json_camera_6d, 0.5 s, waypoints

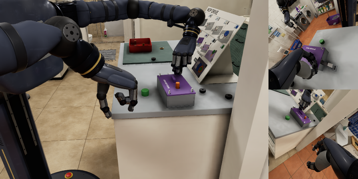R -35 49 528, 4 89 45, 90 -23 36, 27, tips 15 17 124, 15 75 125, 6 43 74, -10 41 66, -21 39 59. L 185 -78 884, 4 90 44, 56 -39 73, 15, tips 16 -32 124, 24 -62 125, 6 -63 125, -10 -42 56, -22 -42 51. Base. Camera 1286, -4 -89 -45
{"right": {"position": [-0.035, 0.049, 0.528], "rotation": [-0.425, -0.388, 0.817, 0.904, -0.227, 0.362], "gripper": 0.027, "thumb": [0.015, 0.017, 0.124], "index": [0.015, 0.075, 0.125], "middle": [0.006, 0.043, 0.074], "ring": [-0.010, 0.041, 0.066], "little": [-0.021, 0.039, 0.059]}, "left": {"position": [0.185, -0.078, 0.884], "rotation": [-0.827, -0.216, 0.519, 0.561, -0.388, 0.732], "gripper": 0.015, "thumb": [0.016, -0.032, 0.124], "index": [0.024, -0.062, 0.125], "middle": [0.006, -0.063, 0.125], "ring": [-0.010, -0.042, 0.056], "little": [-0.022, -0.042, 0.051]}, "base": [0.000, 0.000, 0.000]}

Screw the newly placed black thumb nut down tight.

{"right": {"position": [-0.035, 0.050, 0.528], "rotation": [-0.425, -0.389, 0.817, 0.904, -0.227, 0.362], "gripper": 0.027, "thumb": [0.015, 0.018, 0.124], "index": [0.015, 0.075, 0.125], "middle": [0.006, 0.043, 0.073], "ring": [-0.010, 0.041, 0.066], "little": [-0.021, 0.038, 0.059]}, "left": {"position": [0.185, -0.079, 0.884], "rotation": [-0.837, -0.210, 0.505, 0.545, -0.395, 0.740], "gripper": 0.018, "thumb": [0.015, -0.030, 0.124], "index": [0.024, -0.064, 0.125], "middle": [0.006, -0.065, 0.125], "ring": [-0.010, -0.042, 0.056], "little": [-0.022, -0.041, 0.051]}, "base": [0.000, 0.000, 0.000]}
